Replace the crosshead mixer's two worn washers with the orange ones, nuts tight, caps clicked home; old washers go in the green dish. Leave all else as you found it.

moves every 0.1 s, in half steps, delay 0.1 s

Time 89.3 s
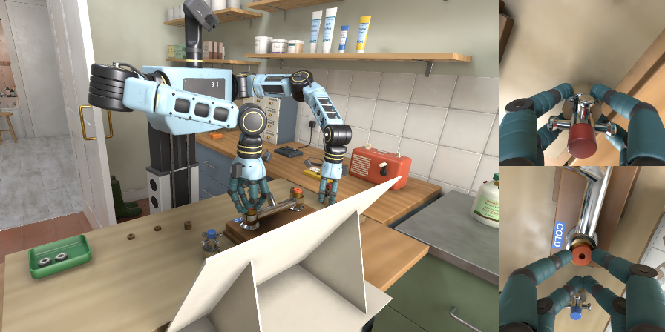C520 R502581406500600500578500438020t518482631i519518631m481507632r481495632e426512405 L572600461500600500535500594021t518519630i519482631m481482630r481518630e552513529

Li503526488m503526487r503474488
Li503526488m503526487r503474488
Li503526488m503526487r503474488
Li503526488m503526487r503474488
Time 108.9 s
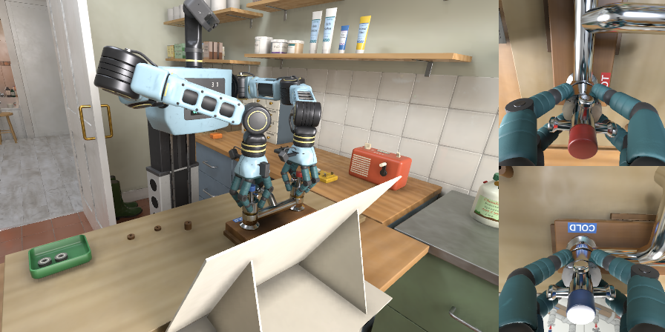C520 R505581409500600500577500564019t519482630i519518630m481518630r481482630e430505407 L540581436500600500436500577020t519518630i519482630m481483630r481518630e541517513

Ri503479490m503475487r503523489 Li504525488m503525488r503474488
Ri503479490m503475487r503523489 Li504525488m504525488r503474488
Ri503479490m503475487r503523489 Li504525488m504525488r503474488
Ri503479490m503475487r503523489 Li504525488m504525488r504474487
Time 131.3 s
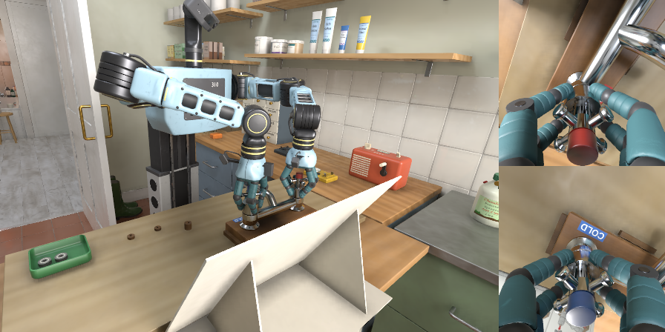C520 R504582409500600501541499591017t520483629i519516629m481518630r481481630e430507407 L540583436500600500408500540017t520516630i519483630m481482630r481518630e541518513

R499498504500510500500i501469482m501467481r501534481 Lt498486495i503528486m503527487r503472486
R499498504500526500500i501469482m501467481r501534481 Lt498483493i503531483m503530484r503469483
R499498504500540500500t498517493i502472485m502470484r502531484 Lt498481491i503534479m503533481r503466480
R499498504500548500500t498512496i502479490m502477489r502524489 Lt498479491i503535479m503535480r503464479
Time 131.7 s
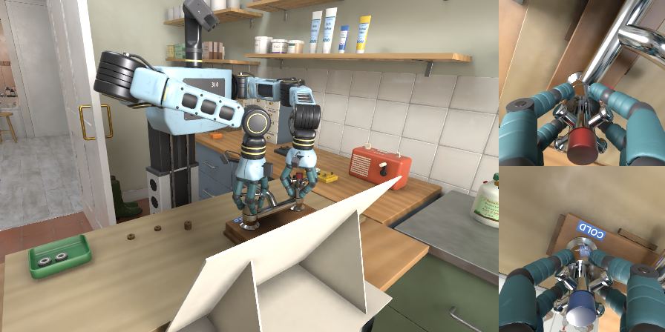C520 R504582409500600501549499587017t520483629i519516629m481518630r481482630e430507407 L540583436500600500408500540018t520516630i519482630m481482630r481518630e541518513

R499498504500550500500i502479490m502477489r502524489 Lt498480491i503535479m503534480r503465479
R499498504500552500500i502479490m502477489r502524489 Li503535479m503534480r503465479
R499498504500552500500i502479490m502476489r502524489 Li503535479m503534481r503465479
R499498504500552500500t499514495i502477489m502474488r502526488 Li503535479m503534481r503465479
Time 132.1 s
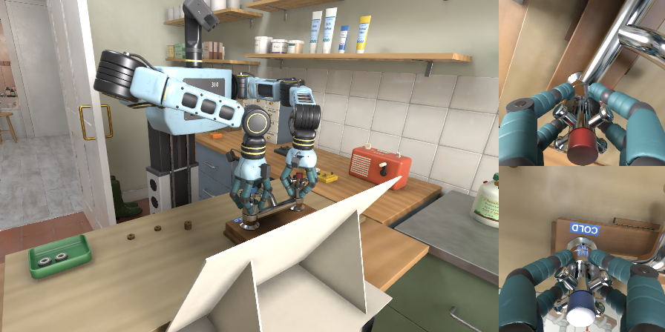C520 R504582409501600501572499570018t519482630i519517630m481518630r481481630e430506407 L540583436500600500408500540017t520516630i519483630m481482630r481518630e541518513

R499498504500552500500t499516493i502474486m502471485r502529485 Li503535479m503534481r503465479
R499498504500552500500t499519491i502470483m502468481r502532482 Li503535479m503534480r503465479
R499498504500544500500t499520491i502469482m502466480r502534481 Li503535479m503534480r503465479
R499498504500528500500i502469482m502466480r502533481 Li503535479m503534480r503465479
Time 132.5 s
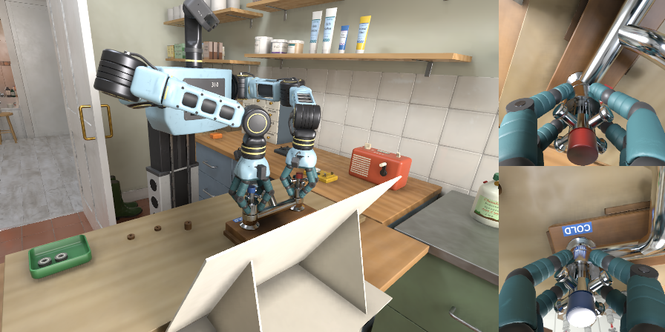C520 R504582409500600500589499545018t519483629i519516629m481518630r481482630e430506407 L540583436500600500408500540017t520516630i519483630m481482630r481518630e541518513

Ri502469482m502466480r502533481 Li503535479m503534480r503465479
Ri502469482m502466480r502533481 Li503535479m503534480r503465479
Ri502469482m502466480r502533481 Li503535479m503534480r503465479
Ri502469482m502466480r502533481 Li503535479m503534480r503465479
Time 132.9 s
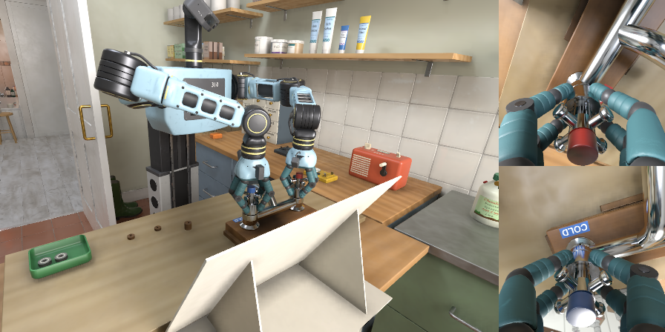C520 R504582409500600500593499538017t519483629i519516629m481518630r481482630e430506407 L540583436500600500408500540017t520516630i519483630m481482630r481518630e541518513

Rt499519492i502470484m502468482r502532483 Lt498481492i502533481m502532482r502466481
Rt500509497i501485494m501483494r501517494 Lt499491497i502517493m502517493r502482493
Rt500499500i500501500m500501500r500499500 Lt500501500i500499500m500499500r500501500
Rt500498500i500502500m500502500r500498500 Lt500502500i500498500m500498500r500502500
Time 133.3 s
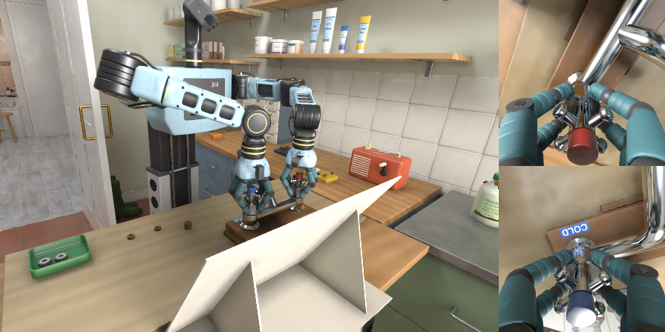C520 R505582409500600500593499538018t519482629i519517630m481519630r481481630e430506407 L540583436500600500408500540018t520516630i519482631m481482630r481519631e541518513

Rt500496500i500504500m500504500r500496500 Lt500504500i500496500m500496500r500504500
Rt500488500i500513500m500512500r500488500 Lt499513500i500488500m500489500r500511500
Rt499472501i500529500m500527500r500473500 Lt499528500i500474499m500473500r500526499
Rt499474501i500529500m500527500r500471500 Lt499531500i500472500m500471500r500526500
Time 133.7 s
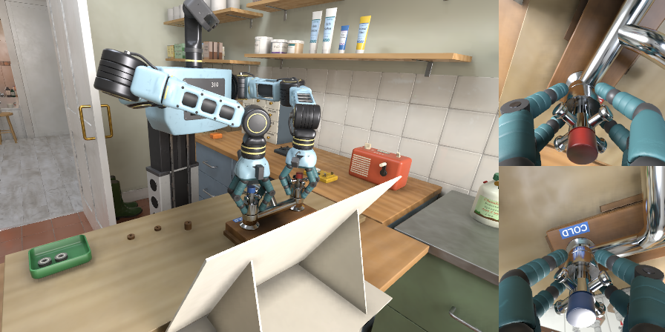C520 R504582409500600500593499537035t519473630i519525630m481527631r481473630e430506407 L540583437500600500408500540035t520526630i519474631m481474631r481526631e541518513

Rt500484500i500519500m500518500r500482500 Lt499519500i500481500m500481500r500518500
Rt500495500i500508500m500507500r500494500 Lt500506500i500492500m500493500
hold
R499496502
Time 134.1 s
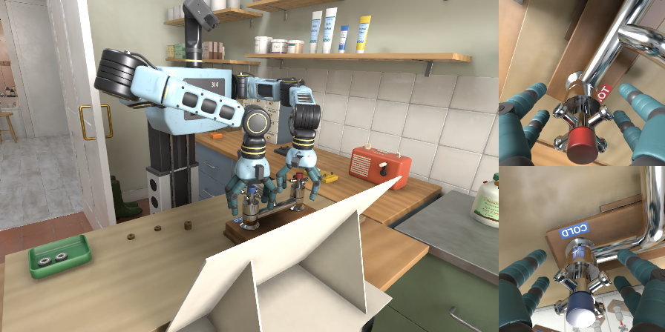C520 R504582409500600500593499537080t519452631i519548631m481548631r481451631e430506407 L540583437500600500408500540081t519549631i519452631m481452631r481547631e541518513

R499494502 L499496504t500499500
R499486502 L499486504
R499472502e506484505 L499472504
R499450502 L499450502
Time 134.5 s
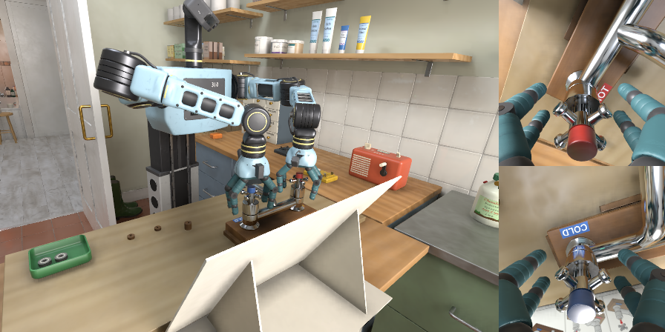C520 R504581409501600500593499537080t519452631i519549631m481548631r481452631e430506407 L540582437500600500408500540080t519548631i519452631m481452631r481548631e541518513

R499426502 L499426502
R497408505500498500500 L499408504
R495398506500494500500 L500398508
R478402509500486500500 L500402527
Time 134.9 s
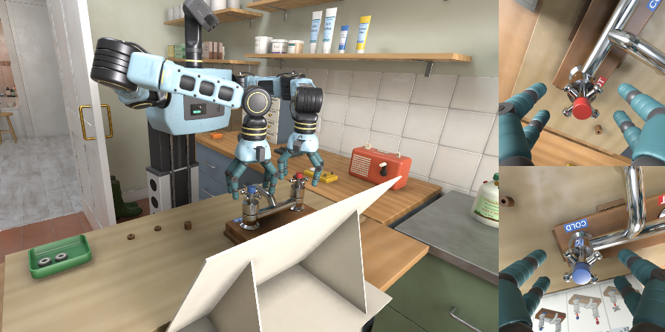C520 R504569409501600500593499538080t519452631i519549631m481548631r481452631e428501408 L540570437500600500408500540080t519548631i519452631m481452631r481548631e541513513

R450412515499476502500 L500412556
R419432522499468502500 L499432588
R397452531499464502500 L499452609
R393474532501464502500 L499472615
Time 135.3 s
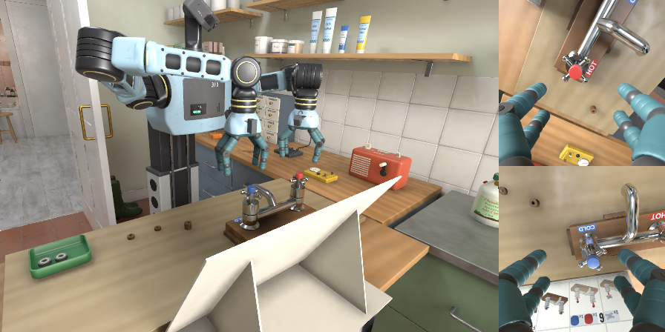C520 R496555411501600500586499550080t519452631i519549631m481548631r481452631e421496408 L540556446501600500408501540080t519548631i519452631m481452631r481548631e546506520

R402490529501468502500 L500490604
R423504521501474504500 L500504584
R444512517501480504500 L501514558
R466514510501488504500 L501514537
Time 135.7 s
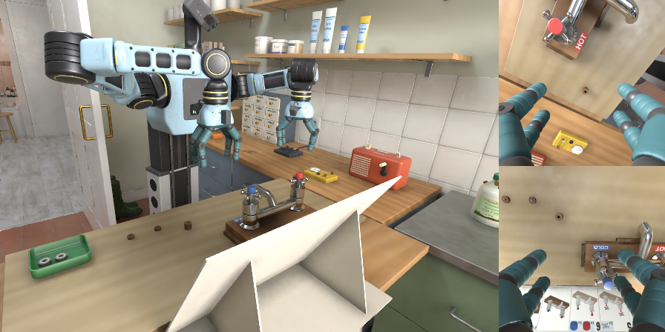C520 R480553416501600499576500565080t519452631i519549631m481548631r481452631e404499408 L540554462501600499408501540080t519548631i519452631m481452631r481548631e554504536

L499510519501500502500
hold
hold
hold
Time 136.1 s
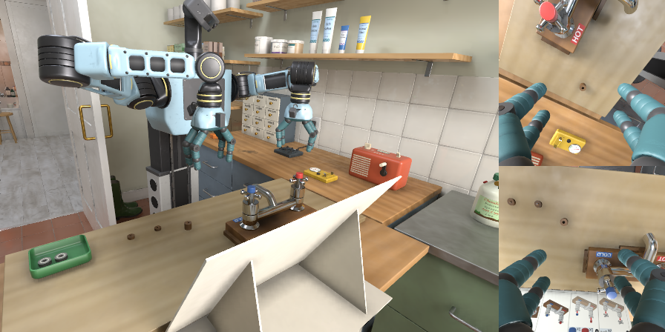C520 R477555416500600500573500568080t519452631i519549631m481548631r481452631e401500408 L540556465500600499408500540080t519548631i519452631m481452631r481548631e556505540

hold
hold
L501500502
hold
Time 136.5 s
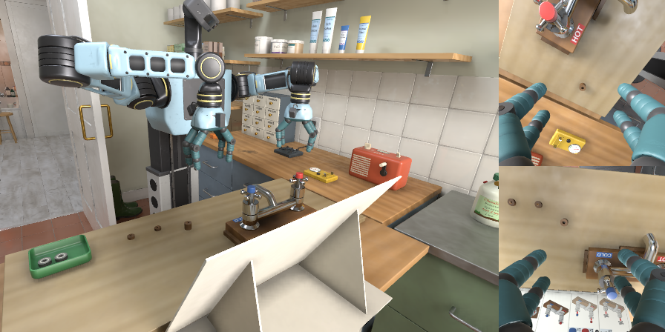C520 R477555416500600500573500568080t519452631i519549631m481548631r481452631e401500408 L540556465500600500408500540080t519548631i519452631m481452631r481548631e556505540

hold
hold
hold
hold
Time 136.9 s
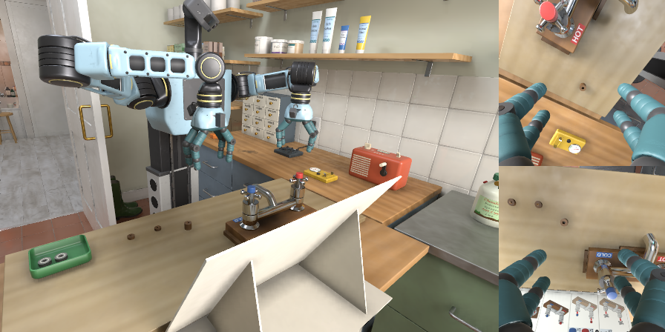C520 R477555416500600500573500568080t519452631i519549631m481548631r481452631e401500408 L540556465500600500408500540080t519548631i519452631m481452631r481548631e556505540

hold
hold
hold
hold
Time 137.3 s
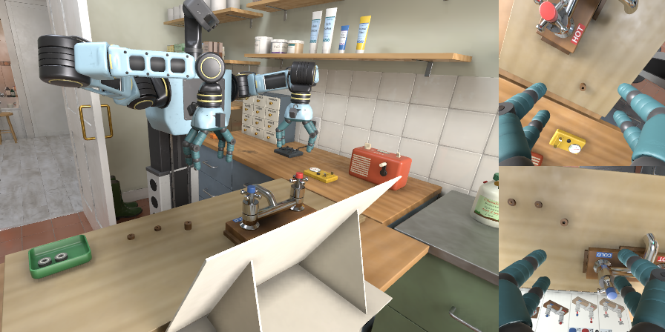C520 R477555416500600500573500568080t519452631i519549631m481548631r481452631e401500408 L540556465500600500408500540080t519548631i519452631m481452631r481548631e556505540

hold
hold
hold
hold
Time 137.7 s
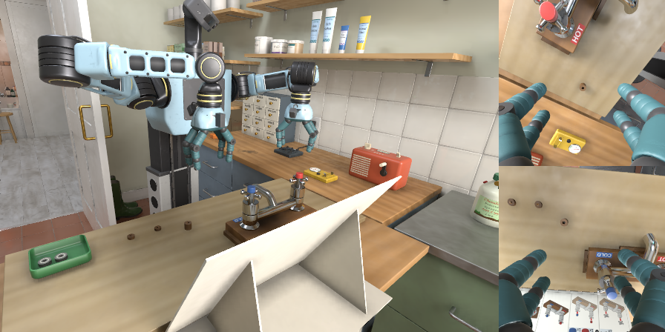C520 R477555416500600500573500568080t519452631i519549631m481548631r481452631e401500408 L540556465500600500408500540080t519548631i519452631m481452631r481548631e556505540

hold
hold
hold
hold
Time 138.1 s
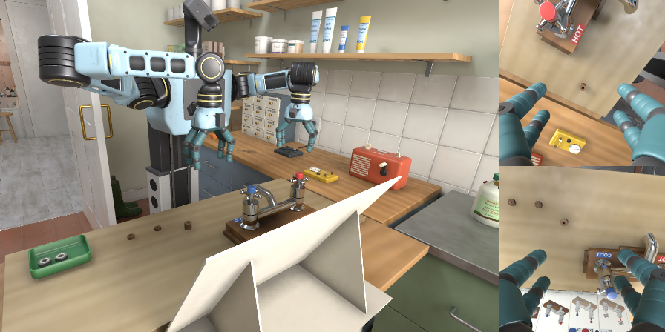C520 R477555416500600500573500568080t519452631i519549631m481548631r481452631e401500408 L540556465500600500408500540080t519548631i519452631m481452631r481548631e556505540

done
